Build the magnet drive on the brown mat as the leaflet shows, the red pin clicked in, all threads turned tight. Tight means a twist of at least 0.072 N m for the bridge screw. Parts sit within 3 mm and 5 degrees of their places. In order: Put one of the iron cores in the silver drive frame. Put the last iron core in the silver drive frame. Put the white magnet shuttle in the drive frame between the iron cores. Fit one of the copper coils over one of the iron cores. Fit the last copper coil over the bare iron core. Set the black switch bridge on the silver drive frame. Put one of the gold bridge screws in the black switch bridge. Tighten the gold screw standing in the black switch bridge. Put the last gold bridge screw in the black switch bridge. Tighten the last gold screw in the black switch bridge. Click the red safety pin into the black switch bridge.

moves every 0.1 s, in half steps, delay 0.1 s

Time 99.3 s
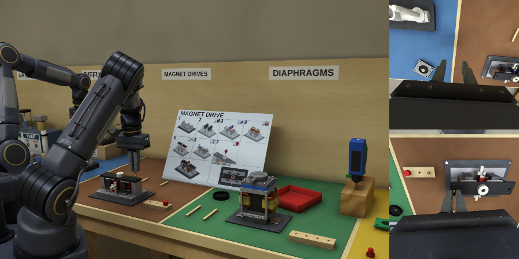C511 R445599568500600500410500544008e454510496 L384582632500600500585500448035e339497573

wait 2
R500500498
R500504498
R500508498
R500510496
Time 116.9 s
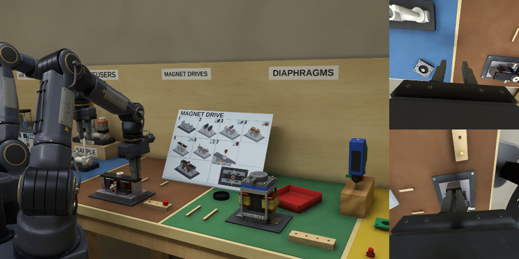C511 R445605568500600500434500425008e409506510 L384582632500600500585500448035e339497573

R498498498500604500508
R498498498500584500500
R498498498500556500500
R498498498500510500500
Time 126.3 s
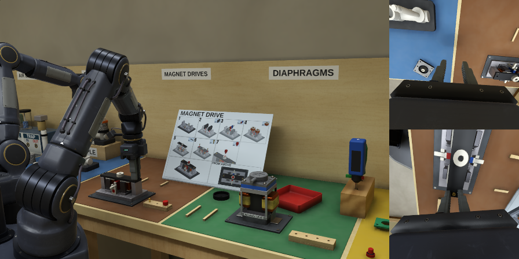C511 R445605568500600500519500598016e445508500 L384582632500600500585500448035e339497573

R500498496500394500500
R498498498500392500500
R498500498500396500492
R500500498500416500500
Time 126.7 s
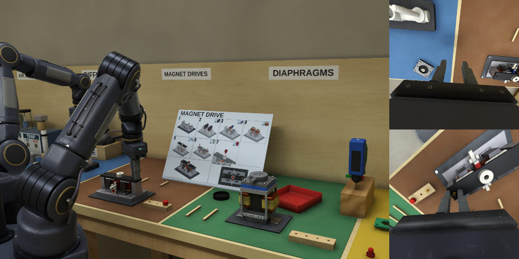C511 R445605568500600500441500581016e452511499 L384582632500600500585500448035e339497573

R500498498500438500500
R500498496500468500500
hold
hold
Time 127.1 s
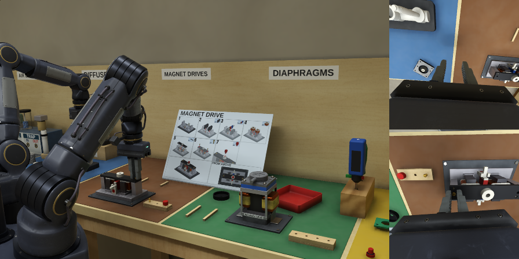C511 R445605568500600500410500545009e456513498 L384582632500600500585500448035e339497573

R498500498500500500497
hold
hold
R498500498500524502500
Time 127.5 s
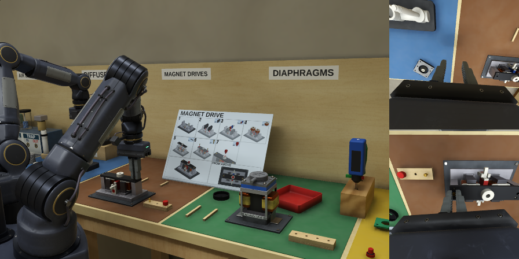C511 R445605568500600500410500544008e456513498 L384582632500600500585500448035e339497573

R498500498500550502500
R498500498500578500500e474484504
R498500498500598500500
R498500498500606500500
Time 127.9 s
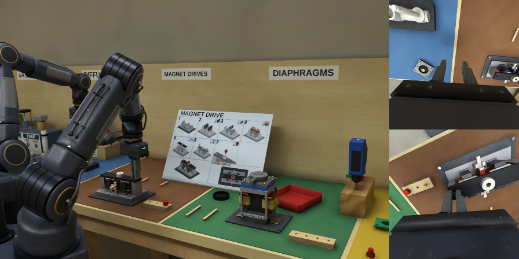C511 R445605568500600500438500578008e453511499 L384582632500600500585500448035e339497573

R498500498500608500500
R498500498500608500500
R500500498500608500500
R500500498500608500500
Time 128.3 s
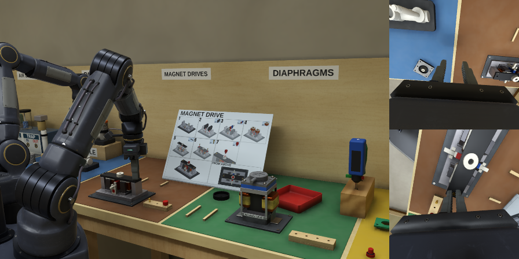C511 R445605568500600500515500599008e446508500 L384582632500600500585500448035e339497573

R498500498500608498500
R498500498500608498500
R498500496500606500500
R498500496500608502500e461492511
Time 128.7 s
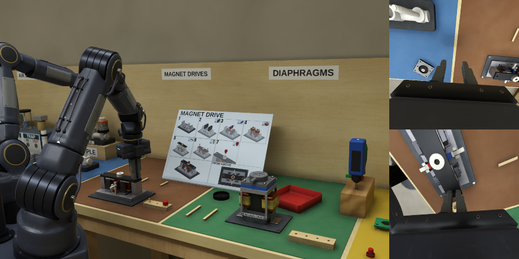C511 R445605568501600500583500556008e439506501 L384582632500600500585500448035e339497573

R498500496500606500500
R498500496500608500500
R498500496500608500500
R498500496500606500500
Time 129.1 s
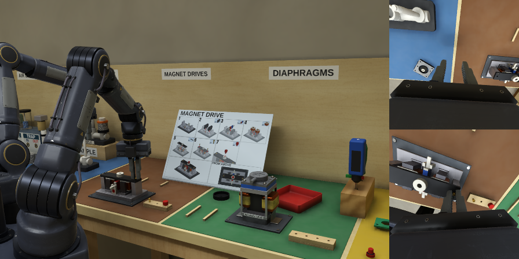C511 R445605568500600500597500478008e430504503 L384582632500600500585500448035e339497573

R498500496500608500500
R498500496500608500500
R498500496500610502500
R498500498500606502500
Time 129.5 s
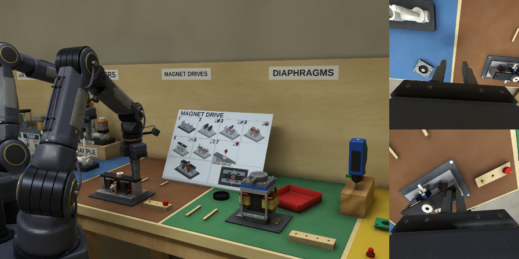C511 R445605568500600500549500413008e422504506 L384582632500600500585500448035e339497573

R498500498500608500500
R498500498500606500500e454510518
R498500498500608500500
R498500498500610500500
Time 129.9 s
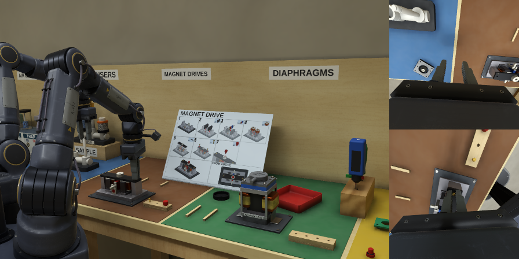C511 R445605568500600500470500405008e414505509 L384582632500600500585500448035e339497573

R498500498500606500500
R498500498500608500500
R498500498500606500508
R498500498500584500500
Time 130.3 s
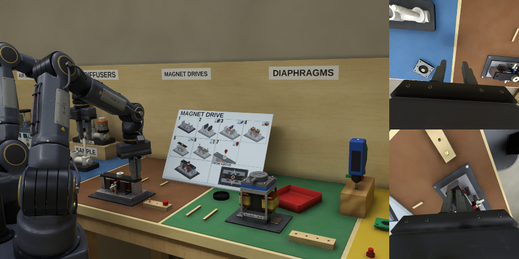C511 R445605568500600500415500448008e405508513 L384582632500600500585500448035e339497573

R498500498500556500500
R498500498500510500500
R500498496500462500500
R502498496502424500500
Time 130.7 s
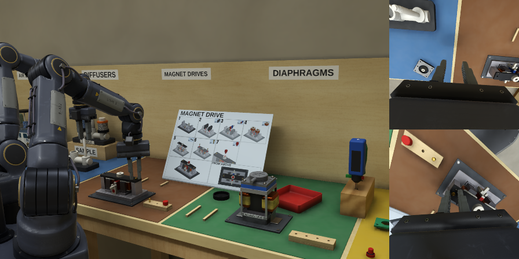C511 R444605568500600500402500482016e400510515 L384582632500600500585500448035e339497573

R502500496500402500500e533486487
R500498496500394500500
R500498498500392500500
R500498498500392500500
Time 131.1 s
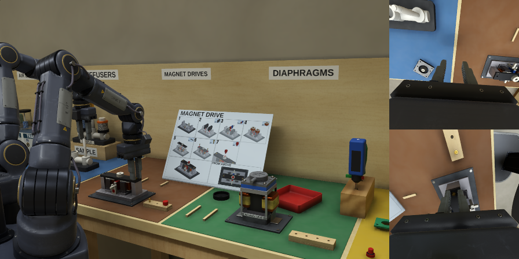C511 R445605568500600500440500420016e407507511 L384582632500600500585500448035e339498573

R500498498500394500500
R498498498500394500500
R498498498500392500500
R500498498500392500500
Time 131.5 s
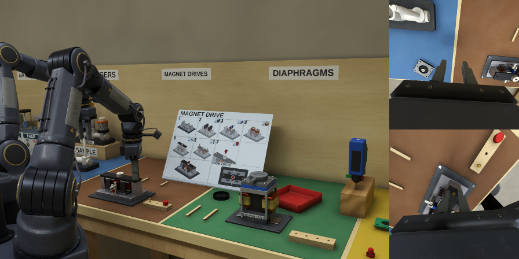C511 R445605568500600500516500401016e417505508 L384582632500600500585500448035e339498573

R500500496500392502500e537498491
R500498496500392502500
R500498498500392500500
R500500498500394500500
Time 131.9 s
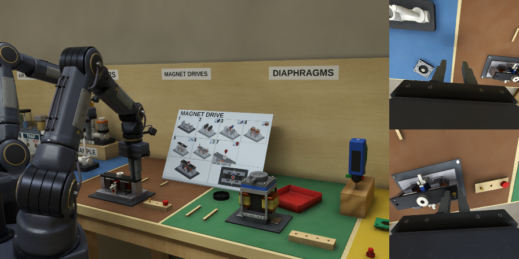C511 R445605568500600500583500445016e425504505 L384582632500600500585500448035e339497573

R498498498500390500500
R498498496502394500500
R500500496500394500500
R500500498500392500500
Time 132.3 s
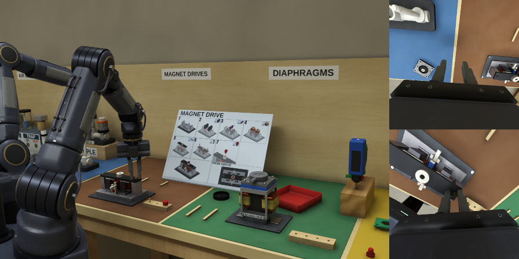C511 R445605568500600500597500524016e434504503 L384582632500600500585500448035e339497573

R500498498500392500500
R500498498500394500500
R498498496500390500500e529510495
R498500496500390500500
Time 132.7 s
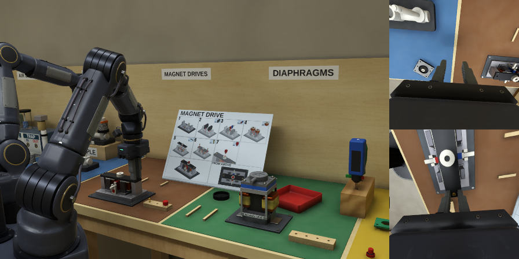C511 R445605568500600500558500582016e442506501 L384582632500600500585500448035e339497573

R500498498502394500500
R500498498500394500500
R500500496500392500500
R500500498500394500500
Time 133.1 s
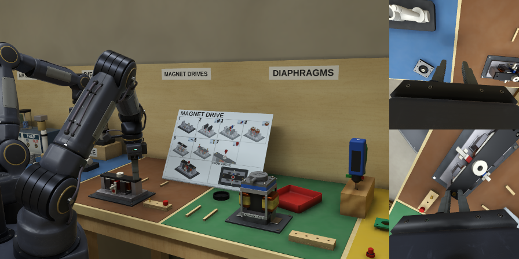C511 R445605568500600500468500595016e448509499 L384582632500600500585500448035e339497573

R500500498500396500485
R498498498500416500500
R500498498500440500500
R500498496500468500500
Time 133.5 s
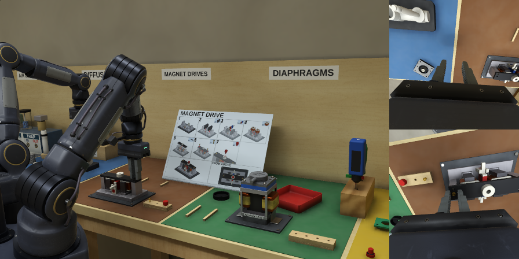C511 R445605568500600500417500556016e455512498 L384582632500600500585500448035e339497573

hold
hold
hold
hold
R498500498500524500500
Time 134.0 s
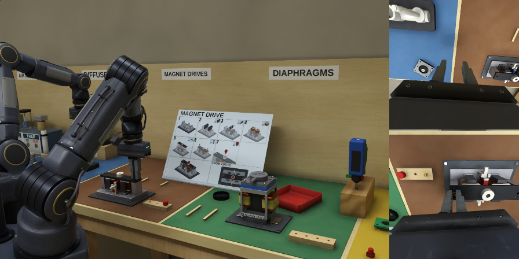C511 R445605568500600500410500544007e456513498 L384582632500600500585500448035e339497573

R498500498500550502500
R498500498500576500500
R498500498500596500500e467482505
R498500498500606500500
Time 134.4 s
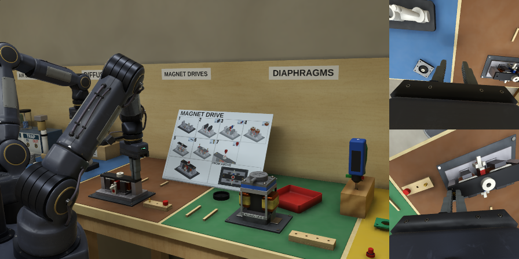C511 R445605568500600500431500572007e453512499 L384582632500600500585500448035e339497573

R498500498500606500500
R498500498500608500500
R498500498500610500500
R498500498500608500500
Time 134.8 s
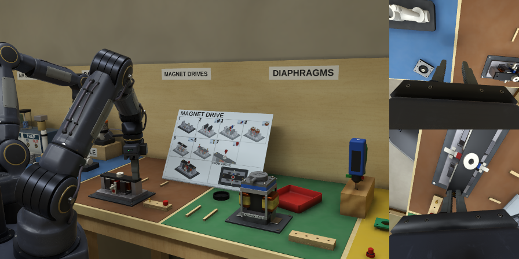C511 R445605568500600500516500599007e446508500 L384582632500600500585500448035e339497573

R498500498500606500500
R498498498500608500500
R498498498500608500500
R498498498500608500500
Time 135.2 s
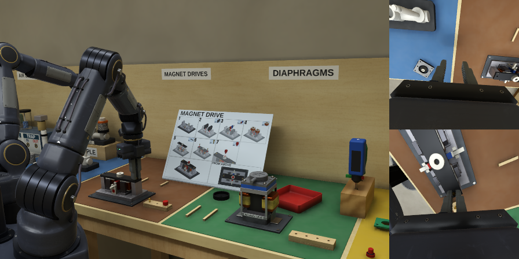C511 R445605568500600500583500556007e439506501 L384582632500600500585500448035e339497573

R498498498500608500500e459494512
R498498498500610500500
R498498498500604500500
R498498498500578500500
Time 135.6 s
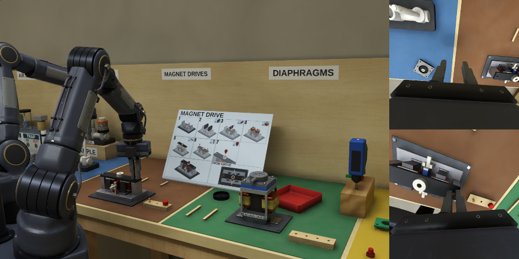C511 R445605568500600500597500477007e431504504 L384582632500600500585500448035e339497573

R498498498500550500500
R498498498500538500500
R498498498500534500500
R498498498500534500500
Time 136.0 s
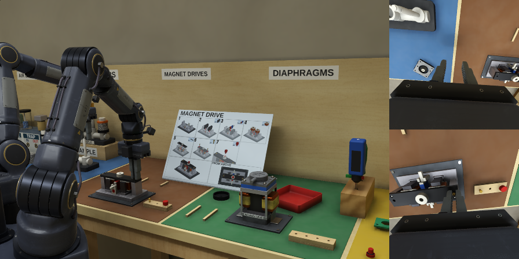C511 R445605568500600500581500441007e426504505 L384582632500600500585500448035e339497573

R498498498500540500500
R498498498500566500500
R498498498500592500500
R498498498500604500500
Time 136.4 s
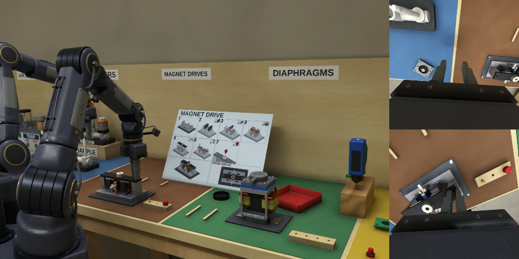C511 R445605568500600500557500418007e423504506 L384582632500600500585500448035e339497573

R500498498500602500500
R500498498500486500500
hold
hold
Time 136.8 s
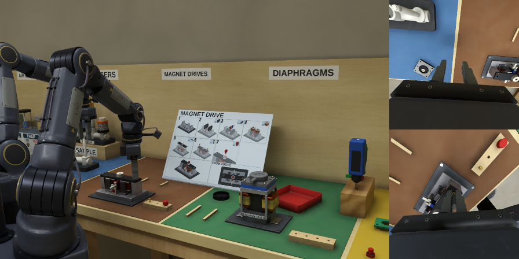C511 R444605568500600499525499403007e418505508 L384582632500600500585500448035e339497573

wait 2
R502498498500500500510
R502498498502500500509
hold
R500500496
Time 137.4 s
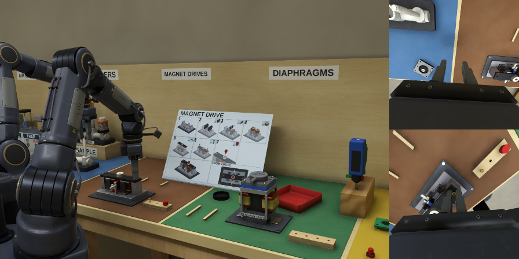C511 R444605568499600499527500404013e420504507 L384582632500600500585500448035e339497573

R498500496500498500500
R500500498500488500500
R502502498500478500500
R502502496500482498500
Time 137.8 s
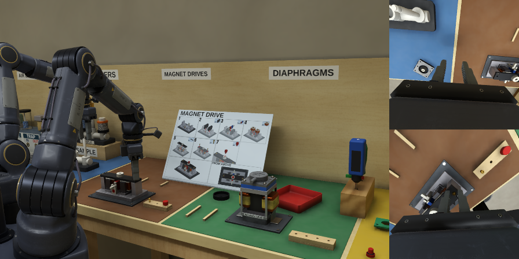C511 R445606568499600500530500405016e420504507 L384582632500600500585500448035e339497573

hold
hold
R500502496500500500484
hold
hold
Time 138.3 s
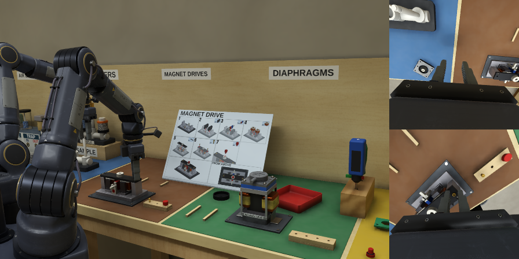C511 R445606568500600500538500407016e421504507 L384582632500600500585500448035e339497573

hold
hold
hold
R500502496500502500500
R500502496500520500500
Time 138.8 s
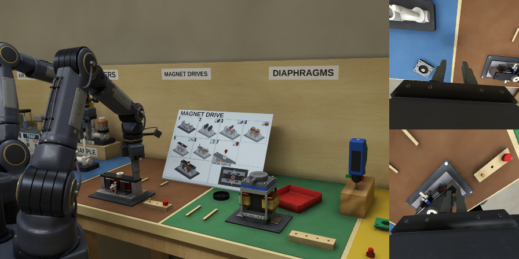C511 R445606568500600500538500407008e421504507 L384582632500600500585500448035e339497573

R500502496500542500500
R500502496500568500500
R500502498500588500500
R500502498500598500500
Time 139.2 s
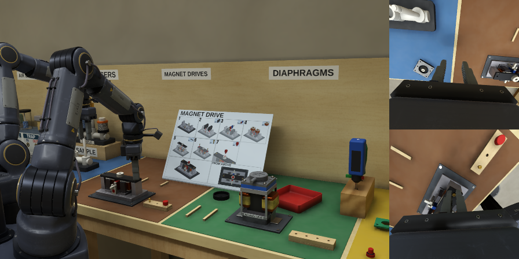C511 R445606568500600500500500400008e418505508 L384582632500600500585500448035e339497573

R500502498500600502500e458512520
R500502498500602502500
R500502498500602500500
R500502498500600500500
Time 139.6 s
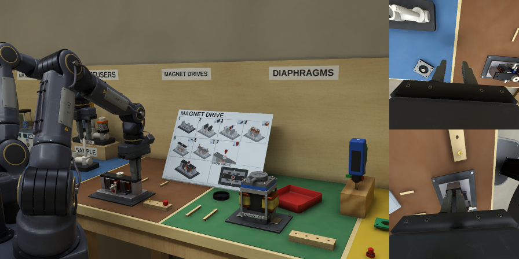C511 R445606568499600500432499427008e410506511 L384582632500600500585500448035e339497573

R500502498500598500500
R500502498500580500500
R500502498500560500500
R502502498500534500500
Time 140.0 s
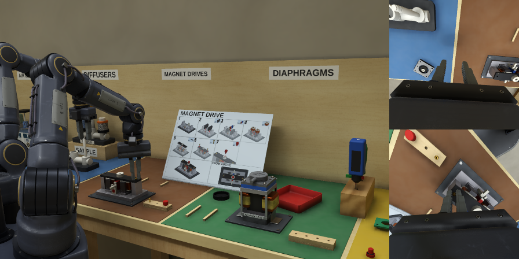C511 R445606568499600500401499483008e402509514 L384582632500600500585500448035e339497573

R502502498500512500500
hold
hold
R500498498
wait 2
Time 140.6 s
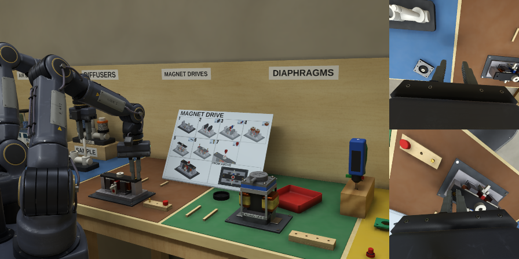C511 R445606568499600500400499493008e401510515 L384582632500600500585500448035e339497573

hold
R500500498500500500510
hold
R502502498
hold
R502502496
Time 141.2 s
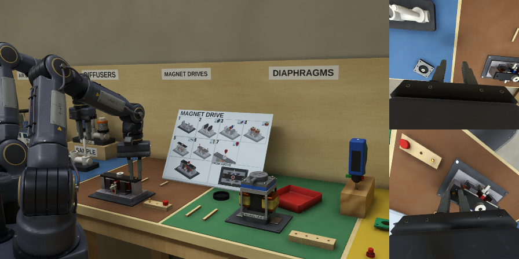C511 R445606568499600500400499493017e401510515 L384582632500600500585500448035e339497573

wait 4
R502500496
R502494496
R503478494
R503464492500494500500
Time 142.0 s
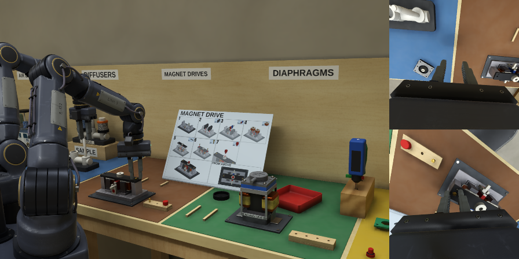C511 R445605568499600500400499493018e401510515 L384582632500600500585500448035e339497573

R507464487500472500500
R512472481500450500504
R514482479500432500500
R514490479502420498506
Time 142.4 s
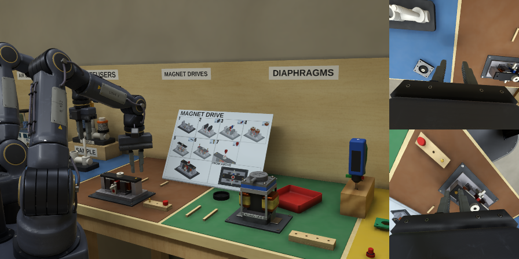C511 R447598566499600500404499473018e403506510 L384582632500600500585500448035e339497573

R514496477502418498500
R516498475500416500503
R518498476500416500500
R518498474500416500500
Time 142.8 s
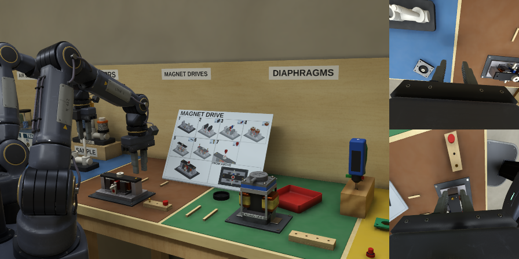C511 R450597562500600500437500422027e412502504 L384582632500600500585500448035e339497573

R516498473500418500500
R516500475500418498504
R516502475500416498500
R514504477500418500500e530496483
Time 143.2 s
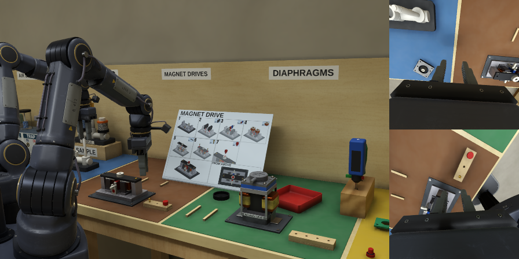C511 R454597556500600500504500400031e421499497 L384582632500600500585500448035e339497573

R514510479500422500500
R512522483500434500500
R507546487500464500500
R505564488500490500503
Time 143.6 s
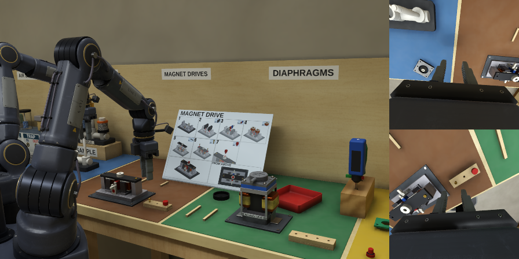C511 R457601552500600501553500416031e427498494 L384582632500600500585500448035e339497573

R503558494500500500500
R500540496
R500518496
hold
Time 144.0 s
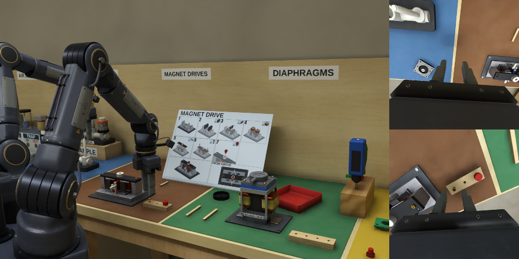C511 R458613551500600500555500416034e430501499 L384582632500600500585500448035e339497573

hold
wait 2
R500510498500500500487
R500522500
R498524500
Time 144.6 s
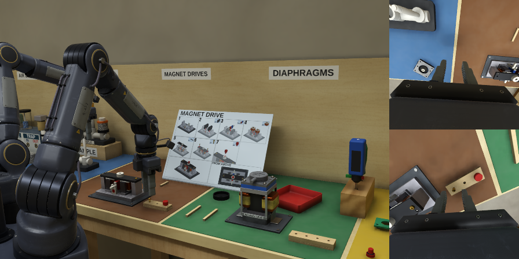C511 R458613551500600500555500416034e430502500 L384582632500600500585500448035e339497573

R498520498
R500510498
R500502498
hold
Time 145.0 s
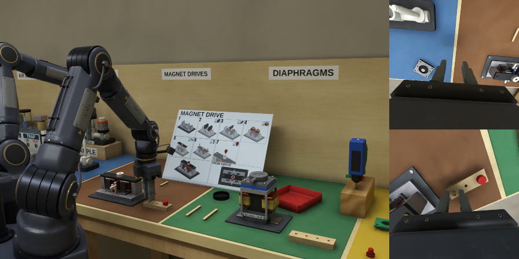C511 R458618552500600500555500416021e431504503 L384582632500600500585500448035e339497573

R498498496500500500479
hold
hold
R500500498
hold
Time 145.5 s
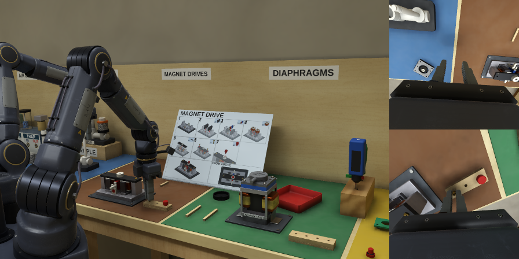C511 R458618551500600500555500416008e431504503 L384582632500600500585500448035e339497573

hold
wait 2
R500476498
R500448498
R500422498
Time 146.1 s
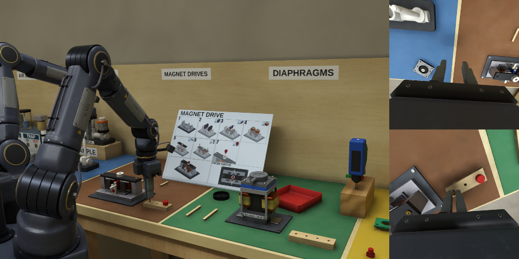C511 R458616551500600500555500416007e431503502 L384582632500600500585500448035e339497573

R498408498500498500500
R492414503500486500500
R483428513500470500500
R474458518500446500500
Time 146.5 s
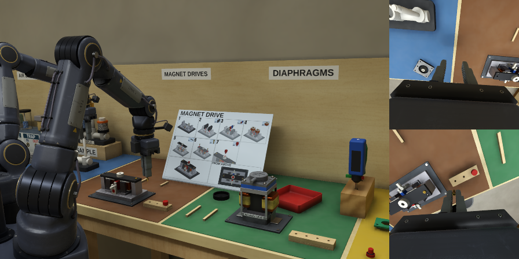C511 R457598552500600501559500419007e428498492 L384582632500600500585500448035e339497573

R470480521500426500500
R468494523500414500500
R466500525500414500500
R464500525500416500500e505508514
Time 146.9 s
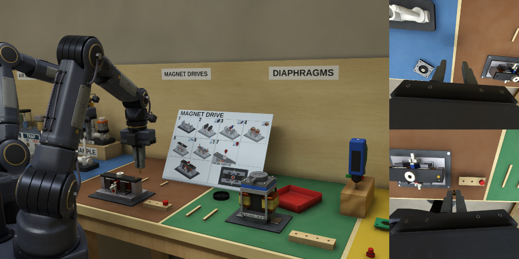C511 R450592558500600500594500466007e430497491 L384582632500600500585500448035e339497573

R463498527502416500500e505508516
R463500527502416500500
R466500525500416500500
R464498525500414500500
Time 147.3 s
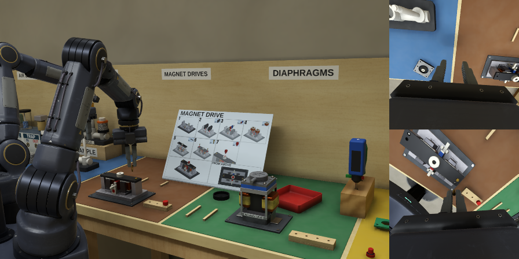C511 R442593564500600500595500530007e431499494 L384582632500600500585500448035e339497573

R461498527500414500500
R463498527502414500500
R463500527502414500500
R466500525500414500500
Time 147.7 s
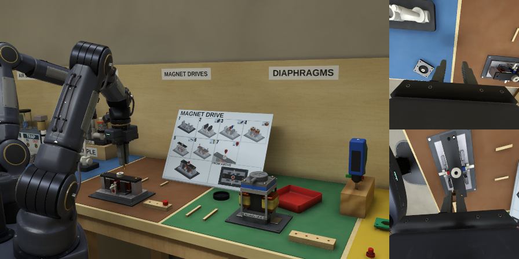C511 R434592571500600500557500582007e434502498 L384582632500600500585500448035e339497573

R464498525500416500500
R464498525500416500500
R466500525500416500500
R465500527502416500500e499520528
